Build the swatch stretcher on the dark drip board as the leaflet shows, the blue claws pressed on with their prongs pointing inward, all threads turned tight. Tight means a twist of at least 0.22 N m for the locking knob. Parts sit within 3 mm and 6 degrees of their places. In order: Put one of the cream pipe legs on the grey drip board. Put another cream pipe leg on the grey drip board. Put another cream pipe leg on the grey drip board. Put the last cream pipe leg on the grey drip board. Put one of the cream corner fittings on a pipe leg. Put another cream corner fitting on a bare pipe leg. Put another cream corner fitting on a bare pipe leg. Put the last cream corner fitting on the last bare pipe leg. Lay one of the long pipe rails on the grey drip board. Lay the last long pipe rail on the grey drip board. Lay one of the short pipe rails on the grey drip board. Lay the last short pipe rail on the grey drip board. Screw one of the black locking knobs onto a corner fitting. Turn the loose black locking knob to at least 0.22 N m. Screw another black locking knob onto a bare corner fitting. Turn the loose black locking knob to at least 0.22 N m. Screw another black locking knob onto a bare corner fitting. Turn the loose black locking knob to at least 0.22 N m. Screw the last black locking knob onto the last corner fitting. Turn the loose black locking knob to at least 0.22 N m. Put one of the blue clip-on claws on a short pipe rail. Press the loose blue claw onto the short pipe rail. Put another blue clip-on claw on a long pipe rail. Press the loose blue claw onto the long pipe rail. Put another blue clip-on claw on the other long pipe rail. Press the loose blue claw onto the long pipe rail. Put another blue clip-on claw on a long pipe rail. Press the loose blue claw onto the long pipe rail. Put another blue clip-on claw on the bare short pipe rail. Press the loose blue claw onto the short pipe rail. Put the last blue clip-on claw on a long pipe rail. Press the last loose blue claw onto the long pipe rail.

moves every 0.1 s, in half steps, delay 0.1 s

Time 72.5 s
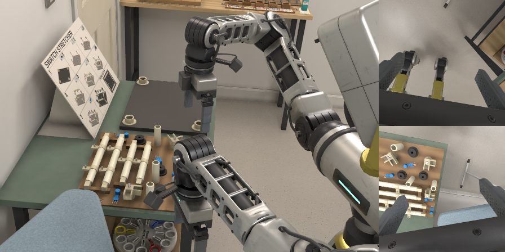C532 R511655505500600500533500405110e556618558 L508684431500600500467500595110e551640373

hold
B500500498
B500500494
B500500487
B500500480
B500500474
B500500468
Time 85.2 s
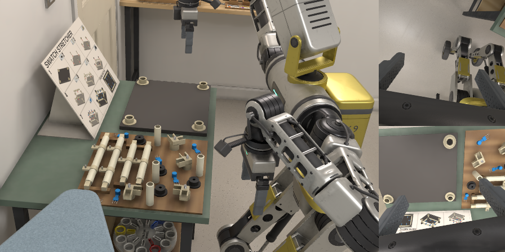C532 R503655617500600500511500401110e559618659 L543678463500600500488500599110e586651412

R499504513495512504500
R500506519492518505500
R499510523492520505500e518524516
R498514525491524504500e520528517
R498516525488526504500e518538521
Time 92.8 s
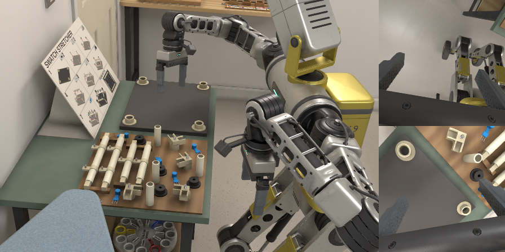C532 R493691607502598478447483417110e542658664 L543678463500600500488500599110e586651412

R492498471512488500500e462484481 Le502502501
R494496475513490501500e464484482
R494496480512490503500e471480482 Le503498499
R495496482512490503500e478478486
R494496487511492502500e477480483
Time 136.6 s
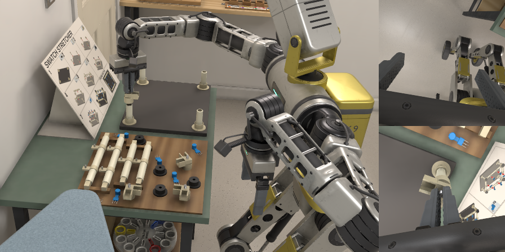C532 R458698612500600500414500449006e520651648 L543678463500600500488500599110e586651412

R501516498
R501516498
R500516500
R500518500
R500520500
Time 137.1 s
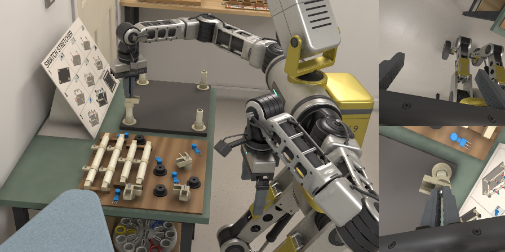C532 R458702612500600500414500449006e520652648 L543678463500600500488500599110e586651412

R500518500
R500516500
R500516500
hold
hold
R502510501
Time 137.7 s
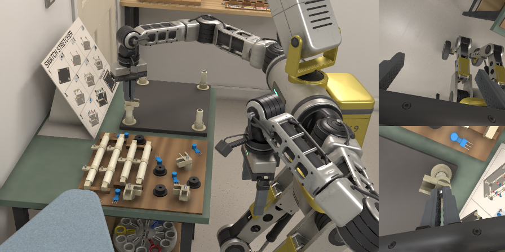C532 R458704612499600500414499449006e520653648 L543678463500600500488500599110e586651412

R502504501500500500520
R502502501
hold
hold
R500496500
R503482495
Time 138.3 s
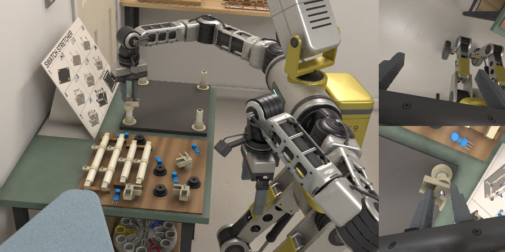C532 R458704612499600500414499449026e521653648 L543678463500600500488500599110e586651412

R513470482
R539476454
R565494427
R578508414501498498500e502494501
R577516412
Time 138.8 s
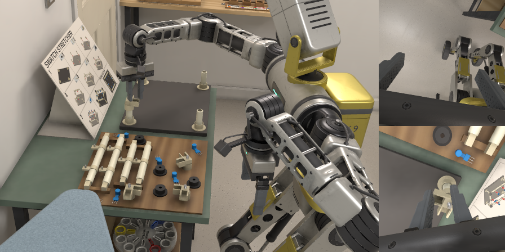C532 R468700601499600500414499449026e521651649 L543678463500600500488500599110e586651412

R578518410
R580518411
R578518410
R578518410
R578518410
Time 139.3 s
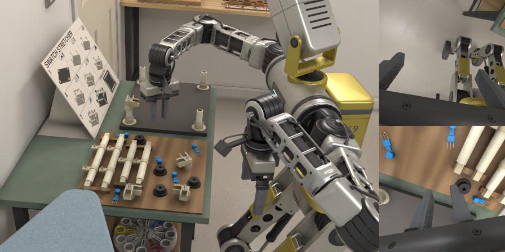C532 R489705577499600501414500449026e515652642 L543678463500600500488500599110e586651412

R576518413498500499500
R571520422e464500437
R562522432
R540524455
R519524477
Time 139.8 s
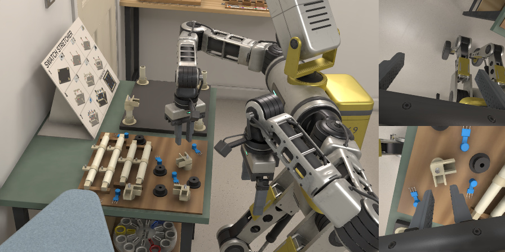C532 R507710556500600500414500448026e506654627 L543678463500600500488500599110e585652412

R506516494
R501506498
hold
hold
R497514501
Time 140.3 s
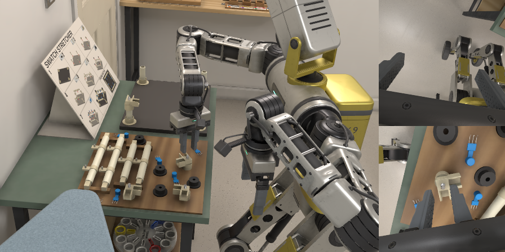C532 R508713554500600500414500449026e506655626 L543678463500600500488500599110e585652412

R496528500501498498500
R497532498
R498528499500500500500
R500516500
R500506500
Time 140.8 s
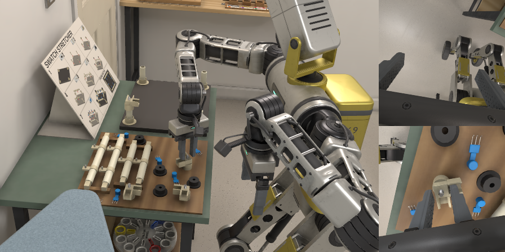C532 R508720554500600500415500448026e506659626 L543678463500600500488500599110e585652412

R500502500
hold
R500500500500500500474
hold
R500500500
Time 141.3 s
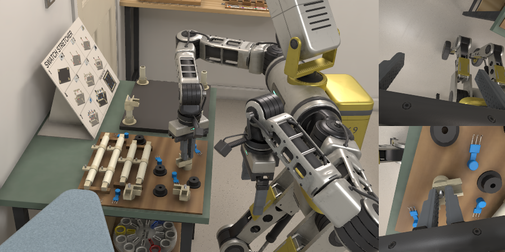C532 R508720554500600500415500448006e506659626 L543678463500600500488500599110e585652412

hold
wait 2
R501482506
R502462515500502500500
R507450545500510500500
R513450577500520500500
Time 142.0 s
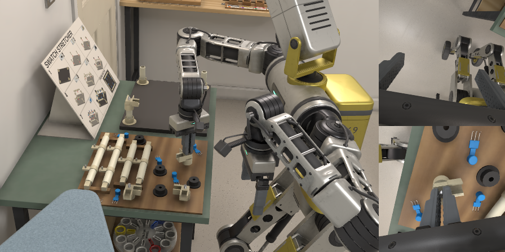C532 R509713558500600500413500451007e508655631 L543678462500600500488500599110e585652412

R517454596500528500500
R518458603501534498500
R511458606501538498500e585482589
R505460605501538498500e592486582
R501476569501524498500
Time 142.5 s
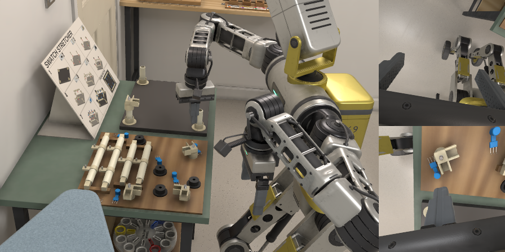C532 R512701586500600500402500480000e529651656 L543678463500600500488500599110e586651412

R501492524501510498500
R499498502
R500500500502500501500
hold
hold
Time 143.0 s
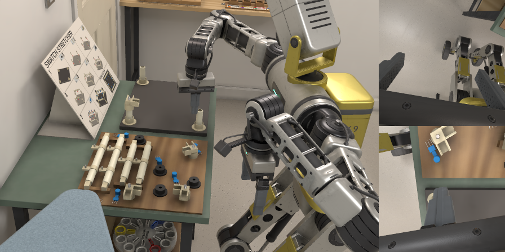C532 R512701589500600500401500484000e532651658 L543678463500600500488500599110e586651412

R501502498
R507510497493500496500
R515520495486502491519
R524530492477502483500
R529536488468502475500
R530536486462504474500
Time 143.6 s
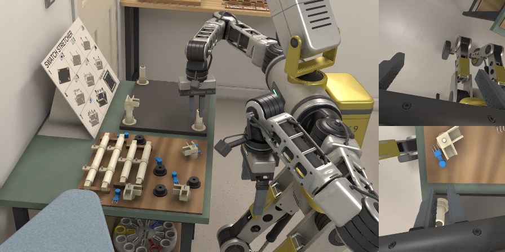C532 R516705587510599488402508484019e538655662 L543678463500600500488500599110e586651412

R530534486460504473500
R529532488466502476500
R525530490472502477500
R521526492481502485500
R515520495488502493500
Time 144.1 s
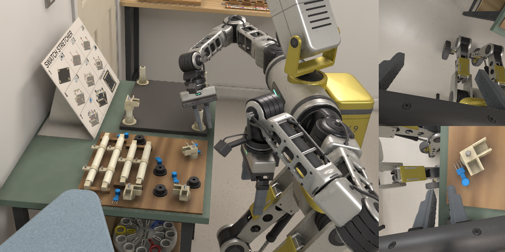C532 R523714584530586458405525482019e548659666 L543678463500600500488500599110e586651412

R509510496495500497500
hold
hold
hold
R492498490507500504500
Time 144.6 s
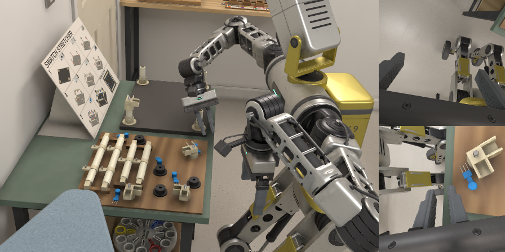C532 R525716583532584455405526481019e548659667 L543678463500600500488500599110e586651412

R484498480514500509507
R477496473524500515500
R472494470533500523500
R470494469538500529500e411484446
R470494469538500529500
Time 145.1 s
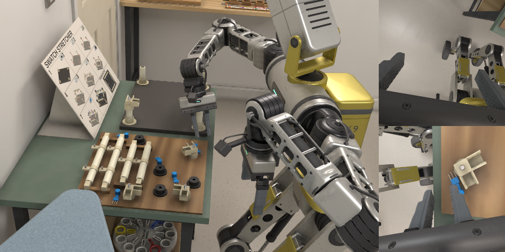C532 R519715577517596477402514486026e532658658 L543678463500600500488500599110e586651412

R472492470534500524500
R478492472529500521500
R482494477521500516500
R486494481511500509500
R492496490
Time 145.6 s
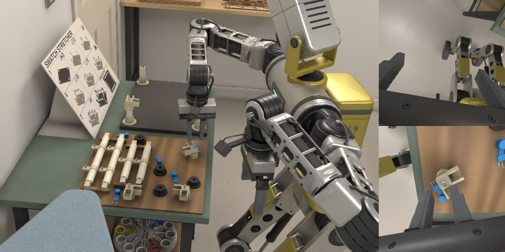C532 R513713570500600500401500488026e515654642 L543678463500600500488500599110e585651412

R498498496
R501500498500500500500
hold
hold
R499516502
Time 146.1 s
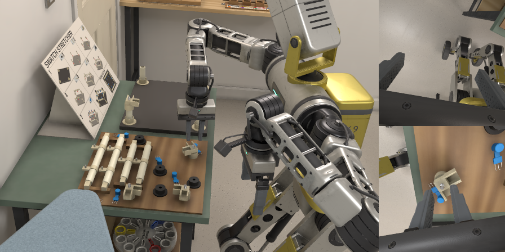C532 R513713569500600500401500488026e514654641 L543678463500600500488500599110e585651412

R499530502
R499532502499500497500
R500526500
R500516500500500500500
R500506500
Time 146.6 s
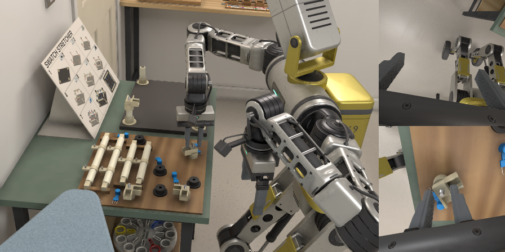C532 R512720570501600500401501488026e514658641 L543678463500600500488500599110e586651412

R500502500
hold
R500500500500500500474
hold
hold
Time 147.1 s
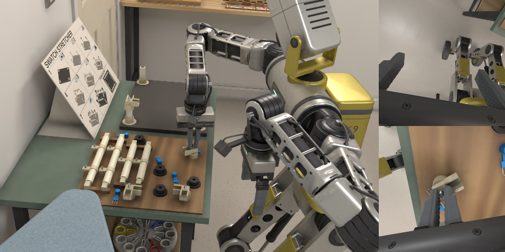C532 R512720570501600500401501488006e514658641 L543678463500600500488500599110e586651412

hold
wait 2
R500482500
R501460506500502500500
R503438528500508500500
R504428557500516500500
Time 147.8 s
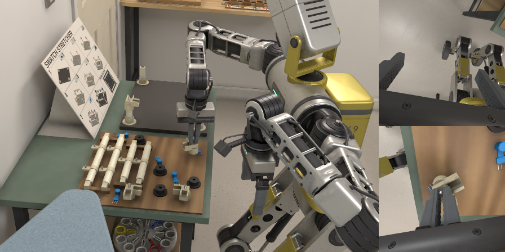C532 R513710574500600500400500492006e517654644 L543678462500600500488500599110e586651412

R500434583500530500500
R496448597501540498500
R500456602501544498500
R510462601501540498500
R521470591503534499500
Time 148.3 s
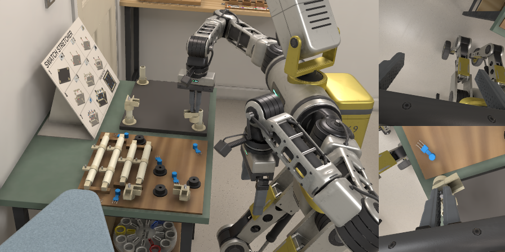C532 R514697599501600499404501527006e541652663 L543678463500600500488500599110e586651412

R525480577502524501500
R517496551502514501500
R510510525501506498500
R502512508
hold
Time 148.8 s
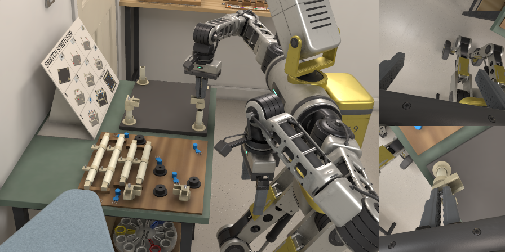C532 R517697608501600500406501535006e555654669 L543678463500600500488500599110e586651412

R500500500
hold
R500500500
R500506500
R501512498499500502500
R501516498
R500516500
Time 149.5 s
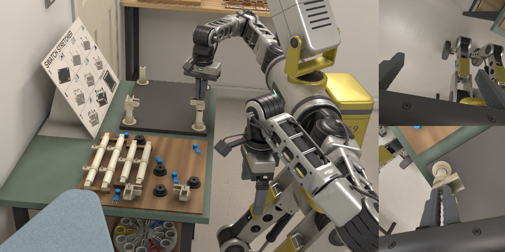C532 R518699608500600500406500535006e556654669 L543678463500600500488500599110e585651412

R500518500
R501518498
R500518500
R500518500
R500514500
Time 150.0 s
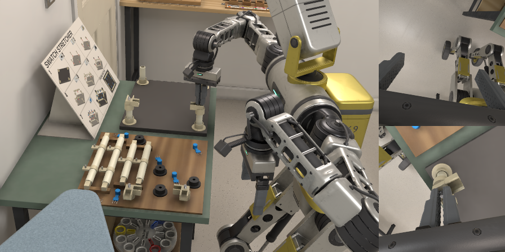C532 R517704608500600500406500535006e556655669 L543678463500600500488500599110e585651412

R500510500
R500512500
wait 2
R500506500
R500502500500500500520
hold
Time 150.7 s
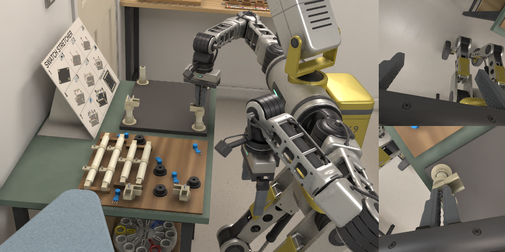C532 R517704608500600500406500535024e556655669 L543678463500600500488500599110e586652412

hold
hold
R501496498
R495482492
R487470480
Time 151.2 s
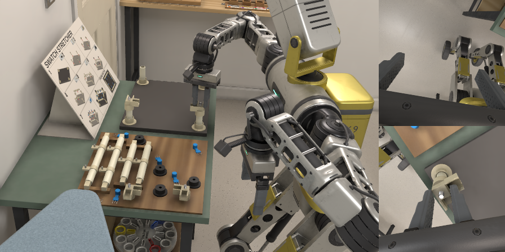C532 R518704608500600500406500535026e555655669 L543678463500600500488500599110e585651412

R475476446500502500500e424480471
R469492410500504500500e388476453
R485504389500504500500e378474435
R504512382500506500500
R506514381500506500500
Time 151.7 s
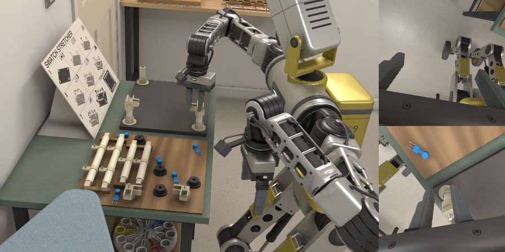C532 R513701585500600501408500538026e528649655 L543678463500600500488500599110e586651412

R499516379498506499500
R491516379498508499500
R489514379499508502500
R486514380499506502500e440496377
R486516380499506502500e454496381
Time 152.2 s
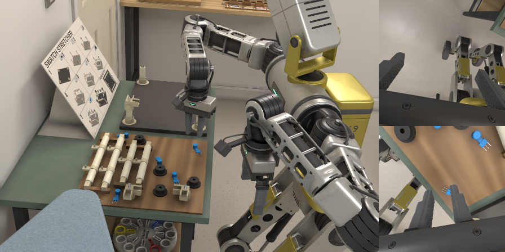C532 R512705556500600501410500544026e505648624 L543678463500600500488500599110e586651412

R486516380497506501500
R485516382498506499500
R485516389
R487520404499502502500
R492524438
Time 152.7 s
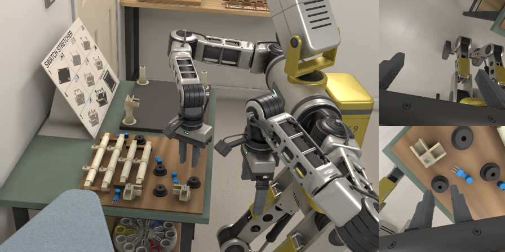C532 R508709525501600501412500548026e500650594 L543678463500600500488500599110e585651412

R495524471
R496516491
R497506498
hold
hold
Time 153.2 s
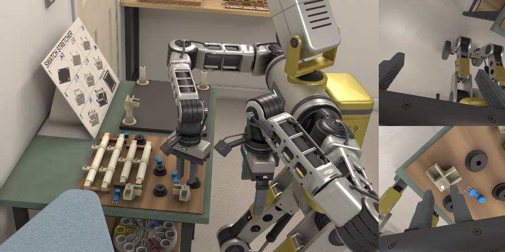C532 R507713519500600500412500548026e500652590 L543678463500600500488500599110e586651412

R497514501
R497528501
R498532499
R500526500
R500516500
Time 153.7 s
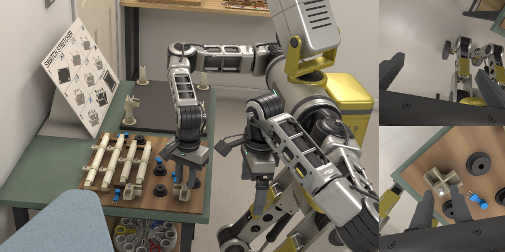C532 R507719519500600500412500548026e500655590 L543678463500600500488500599110e586651412

R500508500498500499500
hold
hold
R500498500500500500474
hold
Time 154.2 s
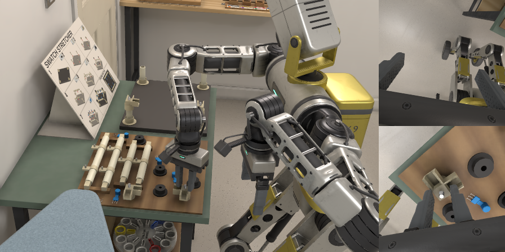C532 R507720519500600499412500548006e500656590 L543678463500600500488500599110e586651412

R500500500
hold
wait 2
R500476500
R501450503
R501418513
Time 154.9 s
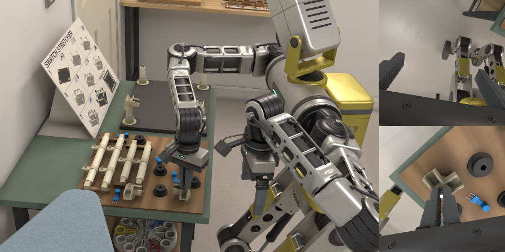C532 R507717519500600499412500548006e500654591 L543678463500600500488500599110e586651412

R501400529
R505412563
R508438595
R510464615
R512480623
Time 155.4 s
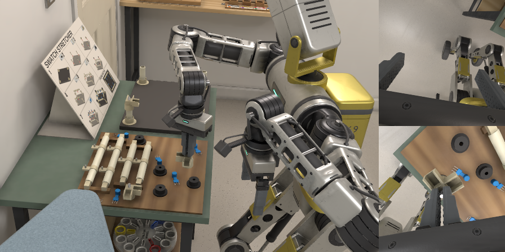C532 R508695537500600499412500548006e502644610 L543678463500600500488500599110e586651412

R513488626503498499500
R513490626
R511490625e562504622
R511490625e578504620
R509488624501498498500
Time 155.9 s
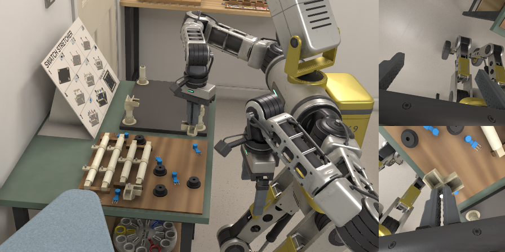C532 R511692571500600499412500547006e516645643 L543678463500600500488500599110e586651412

R506488625
R501490626
R498490627
R504490625500498500500
R514490625
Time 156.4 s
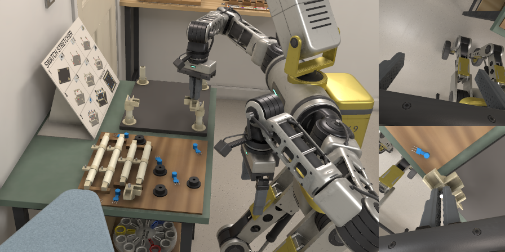C532 R512689600500600499411500546006e546651666 L543678463500600500488500599110e586651412

R524490624
R526488623
R521488624501498498500
R515488626e584522501
R513490626e574514499
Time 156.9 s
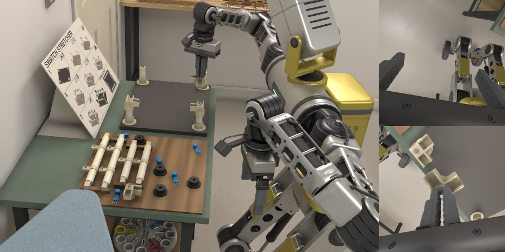C532 R518686633500600499411501545006e576657671 L543678463500600500488500599110e586652412

R513490626e564494496 Le502498501
R512490628503498499500e556472493 Le502498501
R510490627e546458491
R510498627e537448490
R511512621e528446489
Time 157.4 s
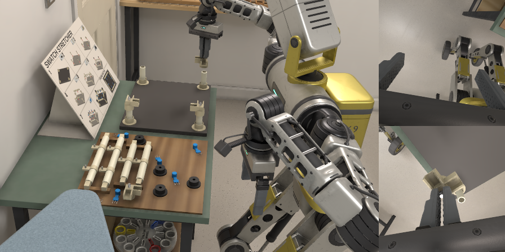C532 R521683666501600499410501544006e590650669 L543678463500600500488500599110e586651412

R508542592
R505568560
R502568530
R501548510
R500522500
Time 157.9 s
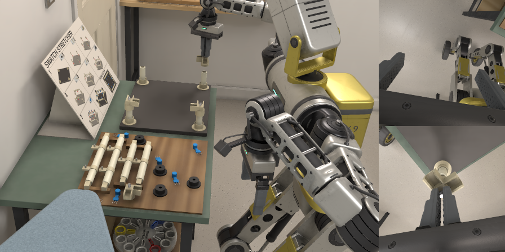C532 R523695683501600499410501544006e593646668 L543678463500600500488500599110e586651412

R500506500
hold
hold
R500508500499498502500
R500514500
R500516500
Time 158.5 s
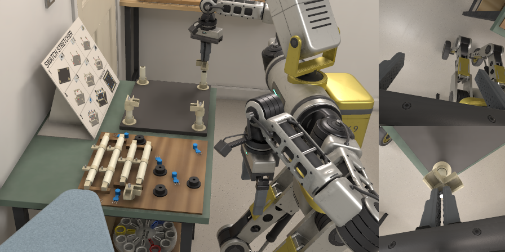C532 R523698683500600499410500543006e593646668 L543678463500600500488500599110e586651412

R500516500
R500516500
R500516500
R500518500
R500518500
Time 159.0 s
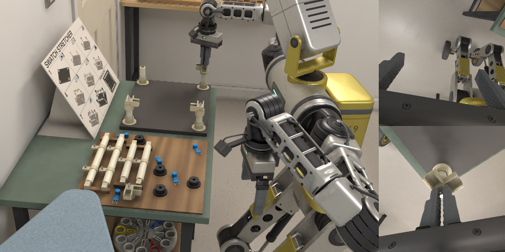C532 R523703683500600499410500543006e593646668 L543678463500600500488500599110e586651412

R500516500
R500516500
hold
hold
hold
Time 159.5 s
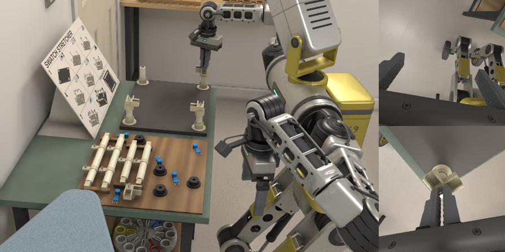C532 R522704683499600499410500544006e593645668 L543678462500600500488500599110e586651412

R500510500
R500504500501500498520
R500502500
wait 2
R501496498
R498482492
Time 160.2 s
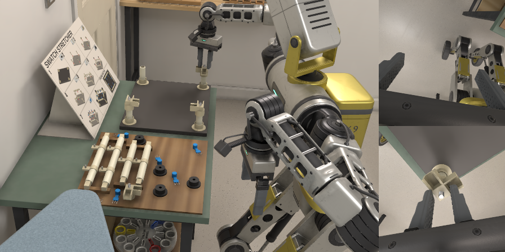C532 R522704683500600500410500543026e593645668 L543678463500600500488500599110e586651412

R493468477
R479472439500502500500e491506504
R468488404498504499500e474510507
R464500385498506499500e466510509
R462506381500508500500e453512511
